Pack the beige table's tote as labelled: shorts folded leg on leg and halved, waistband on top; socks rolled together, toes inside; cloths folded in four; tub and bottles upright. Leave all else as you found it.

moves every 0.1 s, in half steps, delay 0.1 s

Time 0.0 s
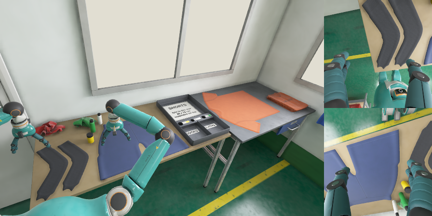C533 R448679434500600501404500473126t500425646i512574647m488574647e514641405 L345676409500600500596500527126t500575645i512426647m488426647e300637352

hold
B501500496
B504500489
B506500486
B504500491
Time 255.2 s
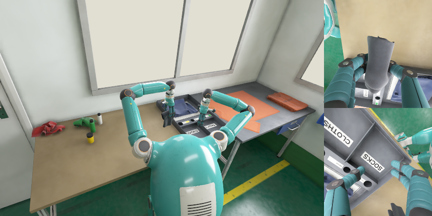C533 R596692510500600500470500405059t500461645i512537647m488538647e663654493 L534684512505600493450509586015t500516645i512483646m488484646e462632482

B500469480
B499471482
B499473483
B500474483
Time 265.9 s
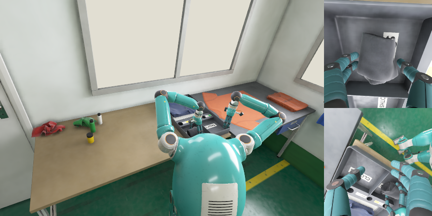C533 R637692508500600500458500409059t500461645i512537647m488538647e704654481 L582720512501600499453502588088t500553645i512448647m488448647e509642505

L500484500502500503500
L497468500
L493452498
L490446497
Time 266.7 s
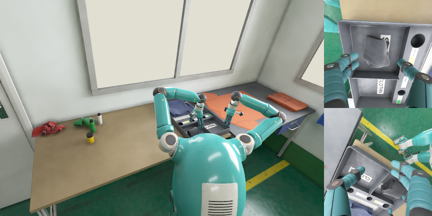C533 R637692508500600500458500409059t500461645i512537647m488538647e704654481 L579700511500600500453500588089t500554645i512448647m488448647e506633499

L493450498e489502498
L494470499
hold
hold
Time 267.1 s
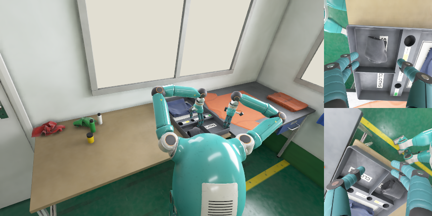C533 R637692508500600500458500409059t500461645i512537647m488538647e704654481 L578693511500600500453500588089t500554645i512448647m488448647e504633499

hold
L485490503500492500500t500499500i500501500m500501500
L466480505500484500500t500497500i500503500m500503500
L447472509500476500500t500494500i500502500m500502500e452508488
L433468514500470500500t500497500i500502500m500502500e442514485
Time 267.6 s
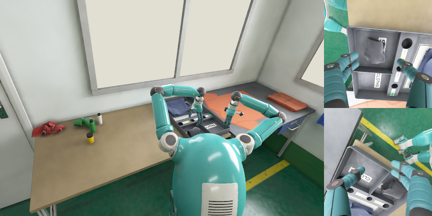C533 R637692508500600500458500409059t500461645i512537647m488538647e704654481 L573690512500600500446500584086t500552645i512449647m488449647e498634497

L425472520500468500500t500497500i500502500m500502500
L422482522501468502500t500490500i500508500m500509500
L420490526503468500500t500501500i500501500m500501500
L418496527504470499500t500494500i500506500m500506500
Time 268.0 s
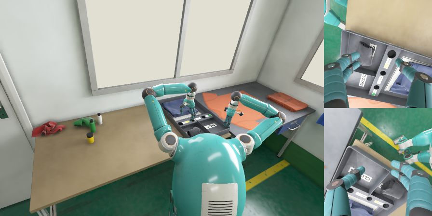C533 R637692508500600500458500409059t500461645i512537647m488538647e704654481 L557685516500600501427500569075t500545645i512453647m488454647e484636491

L418498530506472501500t500503500i500501500m500501500
L418498533506472501500t500498500i500504500m500504500
L420498533503472500500t500490499i500510499m500510499
L419500535503472500500t500499500i500501500m500501500
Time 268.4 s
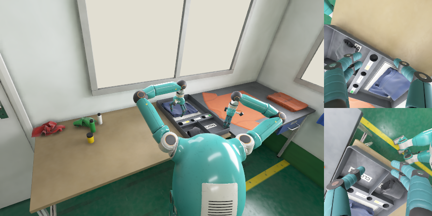C533 R637692508500600500458500409059t500461645i512537647m488538647e704654481 L539684524501600505414498551072t500545645i512456647m488456647e473639484

L418500537506472501500t500495500i500504500m500504500e466508470
L421498538506472501500t500503500i500498500m500498500
L422498539504472499500m500499500
L424500541504474499500t500501500i500499500m500499500
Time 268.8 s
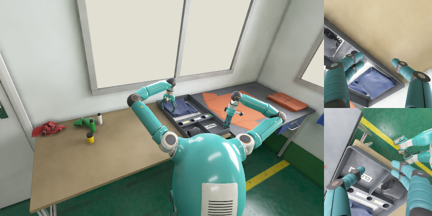C533 R637692508500600500458500409059t500461645i512537647m488538647e704654481 L519684533500600508404498528065t500542645i512459647m488460647e466642479

L423500544506474501500
L426500544506474501500i500501500m500501500
L426500544503476500500t500496500i500503500m500503500
L425500547503476500500t500498500m500502500
